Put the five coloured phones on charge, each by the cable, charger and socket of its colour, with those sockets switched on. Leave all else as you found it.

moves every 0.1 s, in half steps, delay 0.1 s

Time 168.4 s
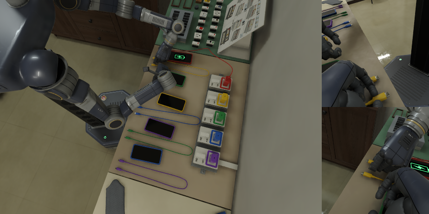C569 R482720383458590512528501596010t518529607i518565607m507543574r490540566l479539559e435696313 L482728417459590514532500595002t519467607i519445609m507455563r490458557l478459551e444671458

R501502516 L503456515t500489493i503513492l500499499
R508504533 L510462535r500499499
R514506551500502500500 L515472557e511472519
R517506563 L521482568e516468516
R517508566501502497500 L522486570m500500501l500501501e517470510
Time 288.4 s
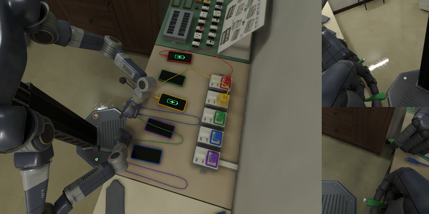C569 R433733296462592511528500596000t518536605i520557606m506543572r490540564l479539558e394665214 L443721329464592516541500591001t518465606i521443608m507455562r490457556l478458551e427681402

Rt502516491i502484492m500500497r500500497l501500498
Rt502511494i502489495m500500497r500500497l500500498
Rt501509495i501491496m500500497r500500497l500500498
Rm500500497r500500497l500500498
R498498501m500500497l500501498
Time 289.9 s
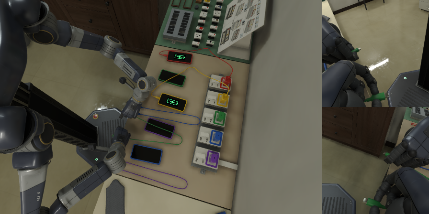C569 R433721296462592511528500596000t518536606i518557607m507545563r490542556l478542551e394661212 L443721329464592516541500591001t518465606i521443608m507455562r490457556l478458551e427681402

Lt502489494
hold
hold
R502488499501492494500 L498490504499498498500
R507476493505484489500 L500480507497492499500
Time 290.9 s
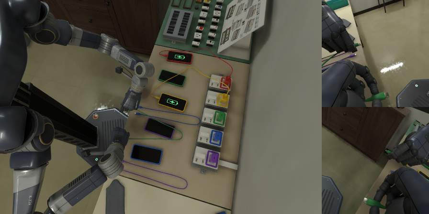C569 R440706289483598506510496599000t518536606i519557607m507545563r490542556l478542551e392655209 L445707333462592502521507597001t519465606i521443608m507455562r490457556l478458551e422683408

R533414463493484466500t502517490i502484490 L509420528488466501500
R538420457490486465500t503519487i498483488 L510422532488466501500e475502527
R540426453489490466500t504521486i502481487 L511424534487466499500e475500527
R543430450489496466500t504522485i504480487 L513426537489466498500
R548432447490500465500 L514428541489466498500
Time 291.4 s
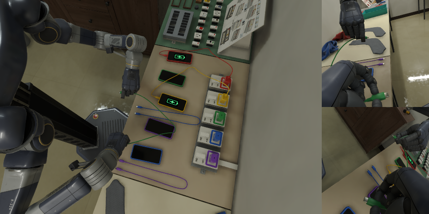C569 R451684277516599497497504600000t518536605i519557607m507545563r490543556l478542551e389643205 L449685340465591479488518598001t519465606i521443608m507455562r490457556l478458551e415684415

R550434446490502465500 L515430543488466496500
R550438449490502465500e483484500 L515432543489466495500t502487493i500512493
R552448459490502468500 L515442543491468494500t502485491i500514491
R557460473489502471500t503520487i504482488l500500499 L516458545492472496500t501489494i500511494
R565480499492502474500t503518488i504483489r500501499 L521484548493476497500
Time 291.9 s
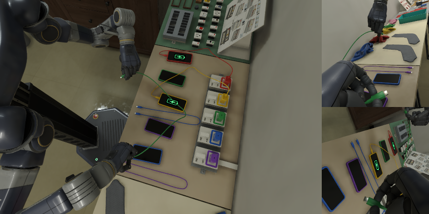C569 R467667263546588488501513599000t518536606i519557607m507545563r490543556l478542551e384639205 L454667351479589460459529587001t520465606i518443608m507455562r490457556l478458551e409684420

R571500521494502477500t503514492i503487493m500500498r500501498l500501499e555500496 L525506551493480497500
R576516540496504481500t502512493i502489494m500500499e568500497 L526524552493482497500
R579526550497506482500t502514491i503487492r500500499e578506500 L528534554495484496500
R579528555500506483500t502517489i503485490r500500501l501500500e582514506 L528540554497484495500
R579528555502508482500t502519488i504483488m500500501e580522513 L526540552497484495500
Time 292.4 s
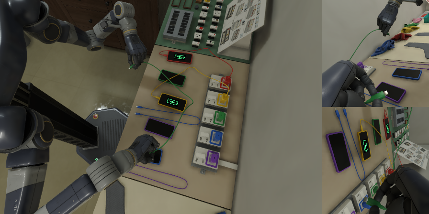C569 R489669271561577482507517598000t518536605i519557607m507545562r490544555l478543550e400639204 L462672365490587452445535576001t519465606i518443608m507455562r490457556l478458551e400688420

R578528556504510481500t503521486i505481487e577526520 L526538552498484497500
R578528556504508481500t503522485i504480486l500499501 L528538554498486497500
R579528555504508481500 L528538554497486495500
R580530556504508481500 L528540551497484495500
R580530556504508481500 L528538551499484496500
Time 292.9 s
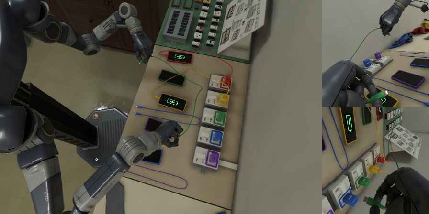C569 R513676285572566479518512598000t518536605i519557607m507545563r490544556l478542551e422647211 L471683380501585448436540565001t519465606i518443608m507455562r490457556l478458551e393692416

R579530555505508482500 L526538552499484496500e488502501
R581528553505508482500 L526538552497484495500t499489494
R581528553504508481500 L526538552497484495500
R579530555504506481500 L528538551498484494500
R579532555505506479500 L528538551498484494500
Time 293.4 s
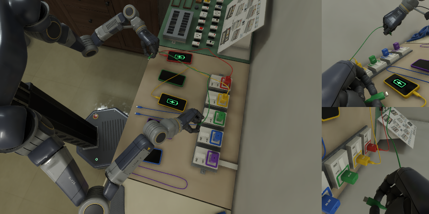C569 R537684300581554475527505596000t518536605i519557607m507545563r490544556l478542551e439661227 L480694394512584447429545554001t518465606i518443608m507455562r490457556l478458551e390693415

R580532552505506479500 L526538552499484496500
R580532552504506481500 L525538551499484496500
R575532548505506482500 L525534546499486496500
R566534542506504484500 L523530540499488496500
R552534530504502488500 L516522530499490496500
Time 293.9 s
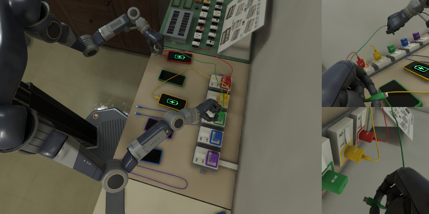C569 R559692314587540472532496595000t518536605i519557607m507545563r490544556l478542551e449672250 L488705408523582448424549542001t517465606i518443608m507455562r490457556l478458551e391693415

R536534517500500493500 L508514519499492498500
R521530505499500496500 L503504508
R512524499t503520487i504481488
R505514497t502516490i503485491m500500499r500500499l500501499 L499498498
R502508496t501512493i502489494m500501498r500501498
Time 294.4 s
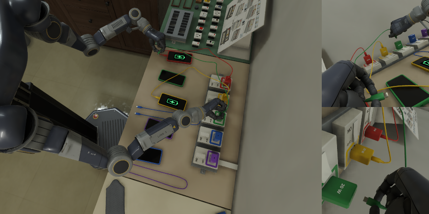C569 R568700317589536472532495594000t518536606i519557607m507545562r490544556l478542551e451676263 L490708412526581448422550539001t517465606i518443608m507455562r490457556l478458551e392693415

Rt501509495i502491496m500500499r500500499
hold
Ri502491495
hold
Li502512493
